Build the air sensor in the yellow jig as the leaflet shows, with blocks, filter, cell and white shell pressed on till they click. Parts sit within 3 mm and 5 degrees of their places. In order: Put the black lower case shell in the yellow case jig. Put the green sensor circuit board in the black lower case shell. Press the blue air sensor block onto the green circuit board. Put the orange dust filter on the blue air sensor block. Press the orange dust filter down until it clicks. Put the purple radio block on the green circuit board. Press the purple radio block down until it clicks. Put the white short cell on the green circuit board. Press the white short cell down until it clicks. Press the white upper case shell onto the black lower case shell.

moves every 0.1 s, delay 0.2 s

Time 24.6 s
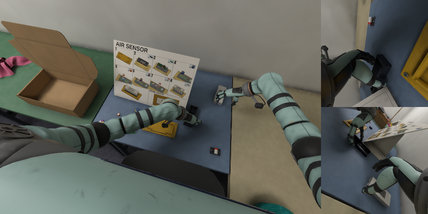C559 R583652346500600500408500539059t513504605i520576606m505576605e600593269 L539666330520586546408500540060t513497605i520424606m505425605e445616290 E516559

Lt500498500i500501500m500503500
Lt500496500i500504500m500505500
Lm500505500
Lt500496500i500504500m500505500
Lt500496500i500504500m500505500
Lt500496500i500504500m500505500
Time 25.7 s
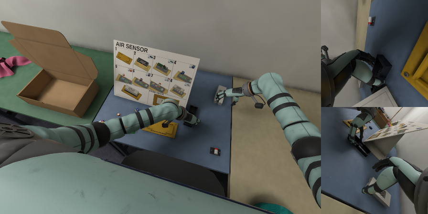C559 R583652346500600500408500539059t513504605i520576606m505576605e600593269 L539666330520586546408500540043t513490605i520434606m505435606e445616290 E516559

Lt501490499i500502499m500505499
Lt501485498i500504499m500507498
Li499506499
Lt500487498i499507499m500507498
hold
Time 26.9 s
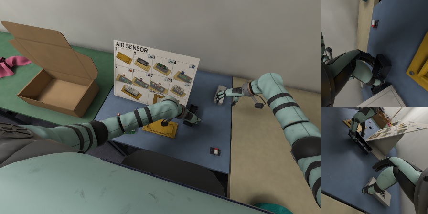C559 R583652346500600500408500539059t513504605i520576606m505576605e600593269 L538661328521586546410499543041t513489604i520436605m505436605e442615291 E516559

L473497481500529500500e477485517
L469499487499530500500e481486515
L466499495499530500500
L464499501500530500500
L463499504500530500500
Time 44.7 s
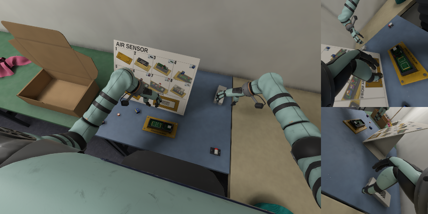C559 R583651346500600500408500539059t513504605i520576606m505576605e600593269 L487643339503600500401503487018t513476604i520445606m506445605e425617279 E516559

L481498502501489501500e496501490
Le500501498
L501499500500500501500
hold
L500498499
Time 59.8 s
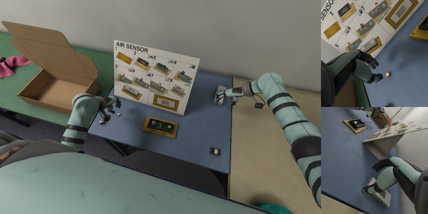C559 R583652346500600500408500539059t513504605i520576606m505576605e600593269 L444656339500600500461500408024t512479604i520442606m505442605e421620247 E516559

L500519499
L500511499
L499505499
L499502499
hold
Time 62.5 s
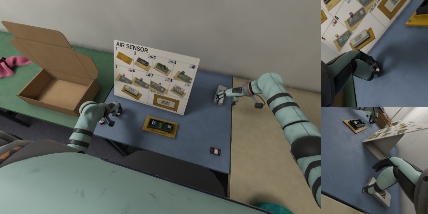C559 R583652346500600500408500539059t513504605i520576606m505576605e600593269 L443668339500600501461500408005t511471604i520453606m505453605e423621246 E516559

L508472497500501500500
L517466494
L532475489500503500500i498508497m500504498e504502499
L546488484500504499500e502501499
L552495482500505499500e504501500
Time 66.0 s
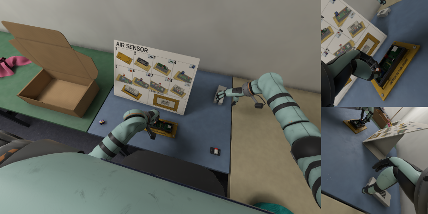C559 R583652346500600500408500539059t513504605i520576606m505576605e600593269 L493660323500600500449501414005t512471604i519452605m505454605e428623251 E516559

hold
hold
hold
Lt502493498i499505498m500501499
Lt500499500i500501500m500501500
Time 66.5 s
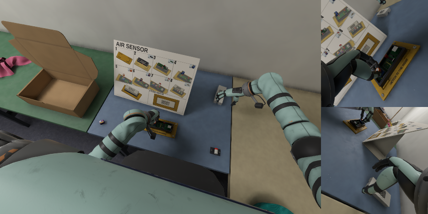C559 R583651346500600500408500539059t513504605i520576606m505576605e600593269 L493659323500600500449500414005t512471604i519452605m505454605e428623251 E516559

Lt500501500i500499500m500499500
Lt500501500i500499500m500498500
Lt500502500i500498500m500498500
Lt500502500i500497500m500497500
Lt501505500i500493500m500492500
Lt501503499i500493499m500493500
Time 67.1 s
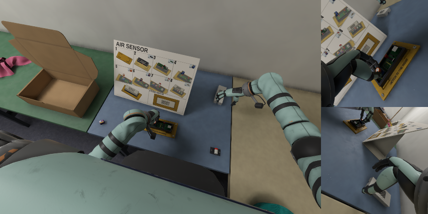C559 R583652346500600500408500539059t513504605i520576606m505576605e600593269 L493659323500600500449500414009t511473605i520450606m505452605e428623251 E516559

Lt501502500i500495500
Li500499500
L500497499
L500495499
L500494500
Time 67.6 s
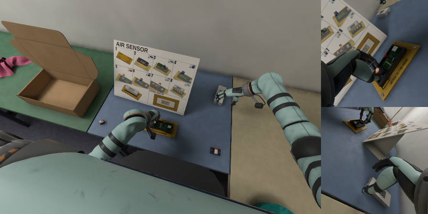C559 R583652346500600500408500539059t513504605i520576606m505576605e600593269 L492660323500600500449500414021t512477605i520443605m505444605e428623251 E516559

L499493500
L499492499
L500494499
L500496499500500501500
hold
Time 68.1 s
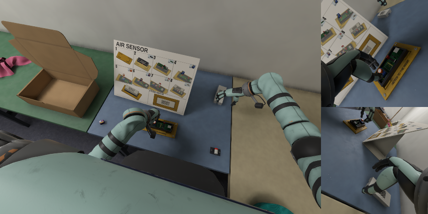C559 R583652346500600500408500539059t513504605i520576606m505576605e600593269 L493657323500600500449500414020t512477605i520444605m505444605e429623251 E516559

hold
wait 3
L498499499
hold
hold
hold
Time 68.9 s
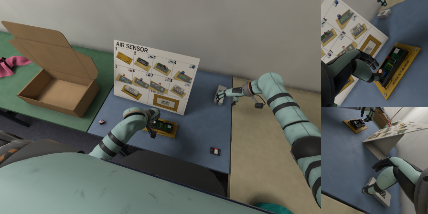C559 R583652346500600500408500539059t513504605i520576606m505576605e600593269 L492656323499600500449500414020t512477605i520444605m505444605e429623251 E516559

L502499504
L504499508500500499500
L504501510
L504502510
L502504506
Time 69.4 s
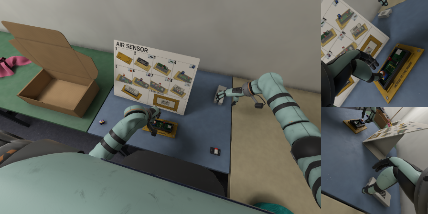C559 R583652346500600500408500539059t513504605i520576606m505576605e600593269 L494656325500600500449500414020t512477605i520444605m505444605e430623253 E516559

L500506501
L499509499
L499510499
L499510500
L499511501t501499500
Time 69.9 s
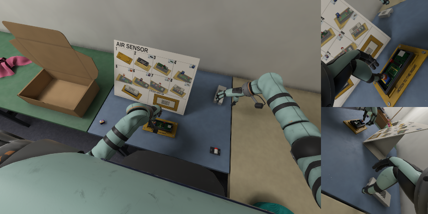C559 R583651347500600500408500539059t513504605i520576606m505576605e600593270 L495657328500600500449500414021t512478604i520444605m505444605e432623257 E516559

Lt502499500
hold
hold
Lt502498501
Lt503497501
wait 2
L499508500
L499504500
L499499500
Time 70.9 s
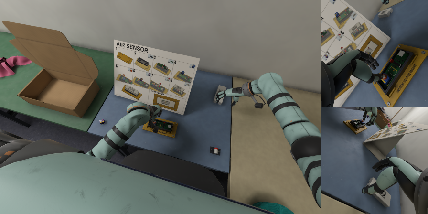C559 R583651347500600500408500539059t513504605i520576606m505576605e600593270 L495657329500600499449499414021t512478604i520444605m505444605e432623257 E516559

L499493500t503497500
L500489499t502498500e496499503
L500488498t499501500e495498506
L499490498t498502500
L499493499
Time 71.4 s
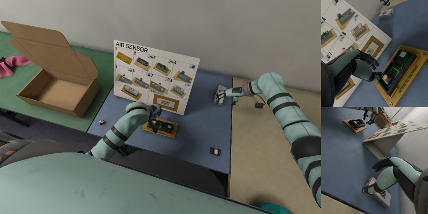C559 R583652346500600500408500539059t513504605i520576606m505576605e600593269 L495655327500600500449500414018t515475605i520444605m505444605e431623256 E516559

L499496499
hold
hold
hold
hold
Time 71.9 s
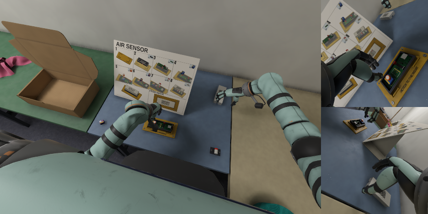C559 R583652346500600500408500539059t513504605i520576606m505576605e600593269 L495652328500600500449500414020t513477605i520444605m505444605e431623257 E516559

Lt499501500i500499501m500501500
Lt499508501i499491502m499506497
Lt499520501i497479501m499515482
Lt500528499i497472498m500517468
Lt501525498i496477497m500510467
Lt501516497i496487497m501504477
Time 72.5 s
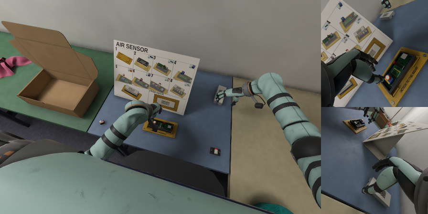C559 R583652346500600500408500539059t513504605i520576606m505576605e600593269 L495653327500600500449500414034t512490606i518429607m504456593e431623257 E516559

Lm501501490
Lm500501495
Li499500500m500500498
hold
hold
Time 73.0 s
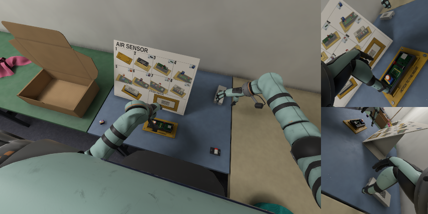C559 R583652346500600500408500539059t513504605i520576606m505576605e600593269 L495653327500600500449500414060t513510603i513411604m505463563e431623257 E516559

L488497499500503500500t500489501i500505501
L475496499500506500500t500484501i500511501
L462495499501509499500t500485501i500511501
L453494499501511499500t500487500i500512500
L450494498501511499500t500487500i500513500
L450494498501511499500t500494500i500512500
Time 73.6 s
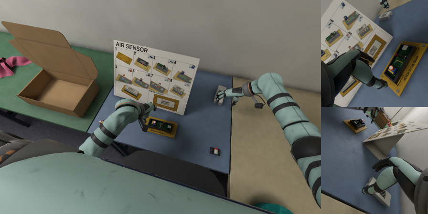C559 R583652346500600500408500539059t513504605i520576606m505576605e600593269 L485651327501600501442501419042t513497604i513421605m505463563e419620257 E516559

L451494499500512500500t500496500i500505500
L452495499500512500500i500504500
L451495498500512499500t500498500e459460497
L450495498500512499500t500499500i500503500
L451496498501511499500t500494499i500507499m500500498
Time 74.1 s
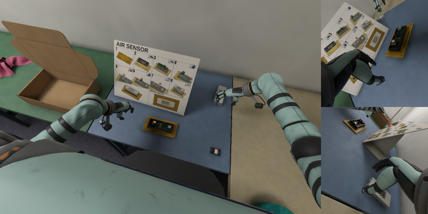C559 R583652346500600500408500539059t513504605i520576606m505576605e600593269 L458649327502600502425503434024t513486604i513435605m505463563e391603257 E516559

L452496498501511499500t500499500i500502500m500500499e478466497
L455498498500512500500i500499500m500500501e486476497
L460502499500512500500m500500501
L473507499501508499500
L487510498
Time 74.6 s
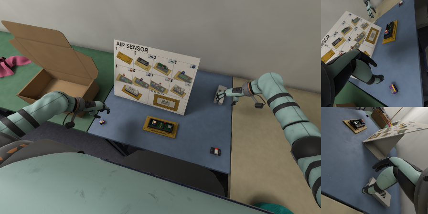C559 R583651346500600500408500539059t513504605i520576606m505576605e600593269 L431647327504600502412505452019t513483604i513439605m505463562e377583255 E516559

L495509498
L500506499
hold
hold
hold
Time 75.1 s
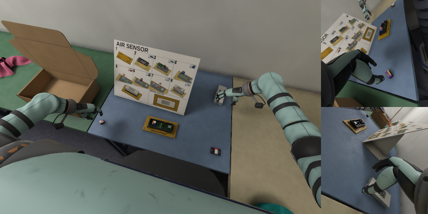C559 R583651346500600500408500539059t513504605i520576606m505576605e600593269 L423652327505600502409506458021t513484604i513438605m505463562e377584254 E516559

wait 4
L501499498
hold
hold
L501498499
hold
L501500499
L501507499
L501515499500500501500
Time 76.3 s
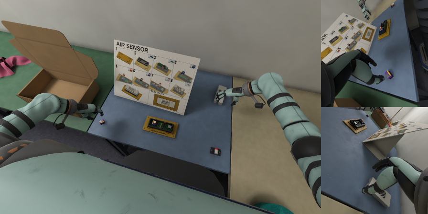C559 R583651346500600500408500539059t513504605i520576606m505576605e600593269 L423652326505600502409506458021t513484604i513438605m505463562e377584254 E516559

L501521499
L502523500
L502519499
L501511499
L501505499
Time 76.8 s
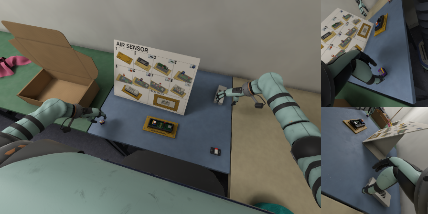C559 R583651346500600500408500539059t513504605i520576606m505576605e600593269 L424663327505600502409505459021t513484604i513438605m505463562e381590255 E516559

L500502499
hold
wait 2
Lt500495500i500504500
hold
Lt500495500i500504500
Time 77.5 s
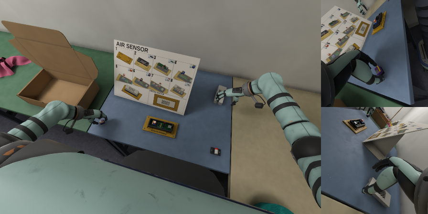C559 R583651346500600500408500539059t513504605i520576606m505576605e600593269 L424666327504600502409505458021t513484604i513438605m505463562e383593255 E516559

Lt500496500i500504500
Lt500496500i500504500
Lt500496500i500504500
Lt500496500i500504500
Lt500497499i500503499
Lt500491497i501510497m500500498
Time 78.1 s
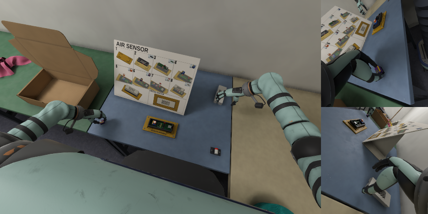C559 R583651346500600500408500539059t513504605i520576606m505576605e600593269 L424666327504600502409505458010t513476605i513444605m505463562e383593255 E516559

Lt501485495i502516495m500500497
Lt501484495i502516495
Lt502483495i503516495m500500497
hold
Li502516494m500500497
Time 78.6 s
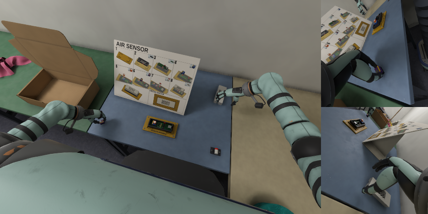C559 R583651346500600500408500539059t513504605i520576606m505576605e600593269 L424666327504600502409505458008t513475604i513446605m505463560e383593255 E516559

hold
L501495499
L501488499m500500498
L503479499500499500500
L509469498500498500500
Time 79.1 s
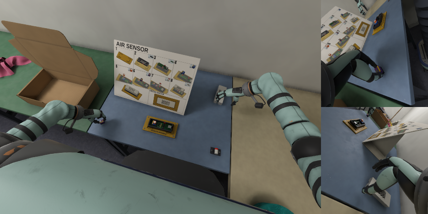C559 R583651346500600500408500539059t513504605i520576606m505576605e600593269 L424664327504600502409505458008t513475604i513446605m505463556e382592255 E516559

L521471497500494500500m500499498
L536482496499488500500e500500499
L546491495500485500500e511517496
L550496496500484499500e522532492
L551498496500483499500e533542489
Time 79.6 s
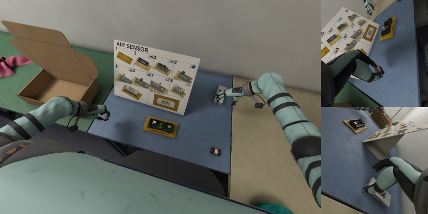C559 R583651346500600500408500539059t513504605i520576606m505576605e600593269 L436653326503600502415504447008t513475604i513446605m505462553e379587254 E516559

L550498496501483500500e542545487
L549498496501483500500e549544487
L549498496500483500500e556541488
L550499496500483500500
L550498496501484500500
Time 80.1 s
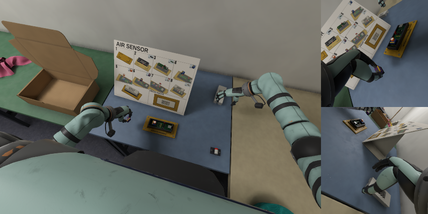C559 R583651346500600500408500539059t513504605i520576606m505576605e600593269 L463653324503600503437505423008t513475604i513446605m505462553e398608248 E516559

L549498496500484500500e558519493
L548499496500484500500e545512504
L542500496501486500500e532507510
L532503497500488500500e524505510
L521506498500492500500e514503509
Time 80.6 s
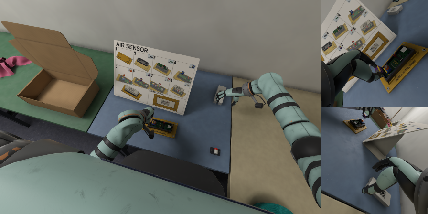C559 R583652346500600500408500539059t513504605i520576606m505576605e600593269 L490653322502600504463505407008t513475604i513446605m505462553e429622245 E516559

L510508498e502501508
L503507498e495500507
L499505499e493499508
L498503500e494499507
Le497500503
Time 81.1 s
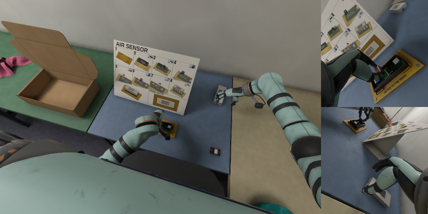C559 R583652346500600500408500539059t513504605i520576606m505576605e600593269 L499656321501600505472505404008t513475604i513446605m505462553e435624250 E516559

Lt501483494
hold
hold
hold
hold
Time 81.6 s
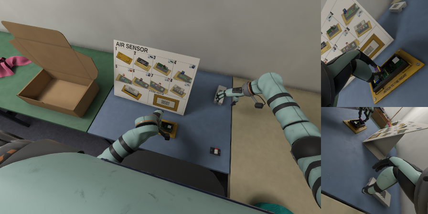C559 R583652346500600500408500539059t513504605i520576606m505576605e600593269 L498657322501600505472505404008t513475604i513446605m505462553e433624251 E516559

hold
hold
hold
L499499500
hold
L499499499
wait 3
L499501499e495499504
L499503498e492499506
L498504498500501500500
L498504498
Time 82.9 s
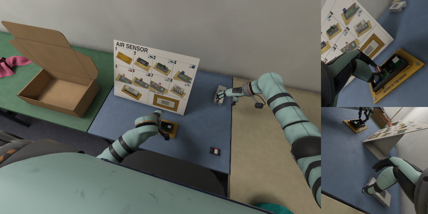C559 R583652346500600500408500539059t513504605i520576606m505576605e600593269 L498658322501600505472505404008t513475604i513446605m505462553e432623252 E516559

L499503498
L500502499
L500502499
L500502499501501499500
L499502500
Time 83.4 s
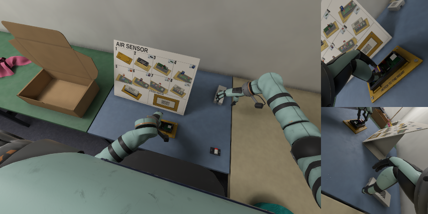C559 R583652346500600500408500539059t513504605i520576606m505576605e600593269 L498660321501600504471505404008t513475604i513446605m505462553e431623253 E516559

L499502500500500500500
hold
L499499499
Lt500484495
hold
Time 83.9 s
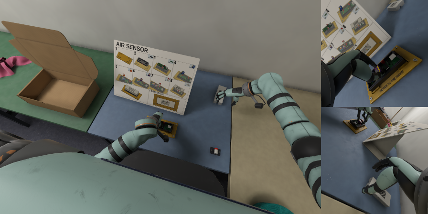C559 R583652346500600500408500539059t513504605i520576606m505576605e600593269 L498661321502600505471505405008t513474604i513446605m505462553e430623253 E516559

hold
hold
hold
L499499500
L499498500
Lt501488496i502513496
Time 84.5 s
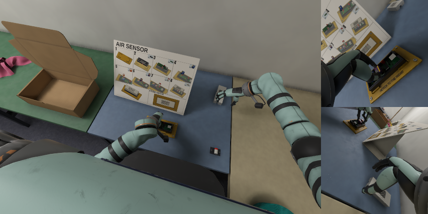C559 R583652346500600500408500539059t513504605i520576606m505576605e600593269 L498661321502600505471505404008t512474604i513446605m505462553e430623253 E516559

L499498499t501496499i501504499
Lt501500500i500499500
Lt500501500i500499500
Lt500502500i500498500
Lt500503500i500498500
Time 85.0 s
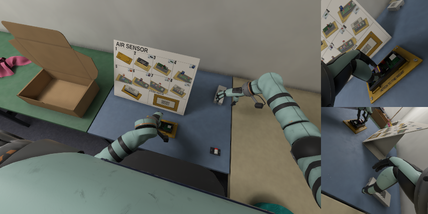C559 R583652346500600500408500539059t513504605i520576606m505576605e600593269 L498661321502600505471505404009t512475604i513445605m505462553e430623253 E516559

Lt500504500i500498500
hold
L499498499t500504500i500500499
L499496499i500501500
L500494499t500504501
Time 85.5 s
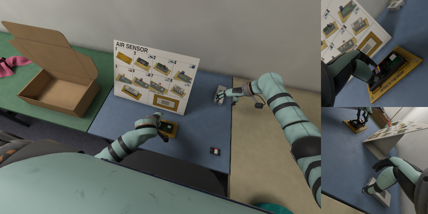C559 R583652346500600500408500539059t513504605i520576606m505576605e600593269 L498661321502600505471505404012t512477604i513442605m505462553e430623253 E516559

L500492499498500500500i500500501m500501503e502500504
L500491500497500501500t501500500i500499500m500501506e501500508
L499493500497500501500m500501506e500500509
L499495500497500501500m500501504e500500508
Lm500501503e500500505
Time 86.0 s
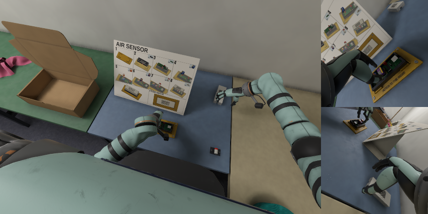C559 R583652346500600500408500539059t513504605i520576606m505576605e600593269 L498658321501600503471503404016t512481604i513442605m505463556e431623254 E516559

Lm500500502
hold
Lm500499501
Lm500499501
hold
L500499500
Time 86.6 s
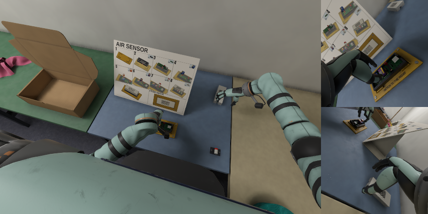C559 R583652346500600500408500539059t513504605i520576606m505576605e600593269 L498657321500600500471500404015t513480604i513441605m505464562e431623256 E516559

L500499503
L501500507
L502501510
L502502510
L500504506
L500505502
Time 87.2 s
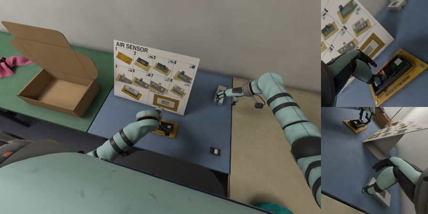C559 R583652346500600500408500539059t513504605i520576606m505576605e600593269 L499658325500600500471500404015t513480604i513441605m505463562e432623259 E516559

L499506500
L499507500t500499501
L499508500t500499501
hold
hold
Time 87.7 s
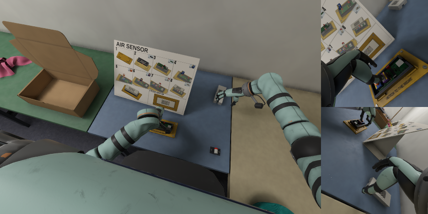C559 R583652347500600500408500539059t513504605i520576606m505576605e600593270 L499659327500600500471500404016t512481604i513441605m505463562e432623262 E516559

L498505500t501499501
L498501500
L498496500
L499490500
L499486499
L499486498
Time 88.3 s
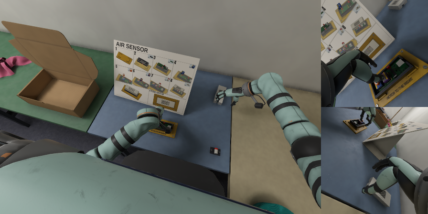C559 R583652346500600500408500539059t513504605i520576606m505576605e600593269 L499658326500600499471499404016t513481605i513441605m505463562e433623260 E516559

L499489498e500500502
L500492499
hold
L499498500
hold
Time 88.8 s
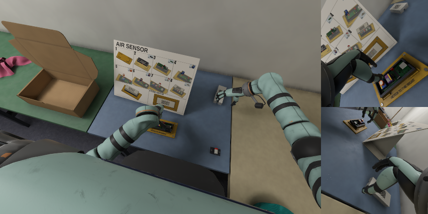C559 R583651346500600500408500539059t513504605i520576606m505576605e600593269 L499653326500600500471500404015t513480605i513441605m505463562e433623260 E516559

hold
hold
L510498492499499496500t500505499i500495500e498499505
L522497485498499493500t500507499i500493500e499499506
L532497478498499490500e503500506
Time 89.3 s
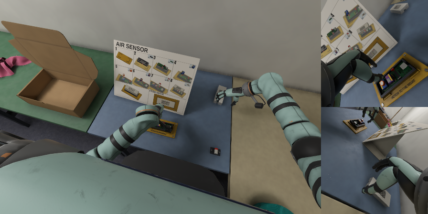C559 R583651346500600500408500539059t513504605i520576606m505576605e600593269 L500652326501600500471500404016t513480605i513441605m505463562e434623260 E516559

L540496473497499487500e505500507
L543496471497499485500e507501506
L543496470497499485500e509500507
L543497470496499485500e513501502
L543497470496499485500e518502493
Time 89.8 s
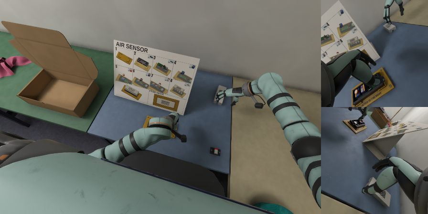C559 R583652346500600500408500539059t513504605i520576606m505576605e600593269 L521651312523597496474502404025t513487604i513434605m505463562e436623263 E516559

L543496470497499485500e520502489
L543497471497499485500e520501489
L540501474498499486500e519500490
L535504478498499487500e517500492
L525508485e514499496
